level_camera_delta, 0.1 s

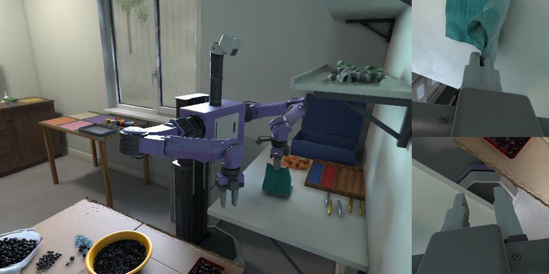R 95 540 801, 0 100 0, -96 0 -27, 33. L 335 498 1037, 10 97 23, -43 25 -87, 3. Base. Camera 651, 1 33 94, 100 -2 0

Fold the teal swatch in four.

R500500500500500500500 L486533467500499500502 B500500500
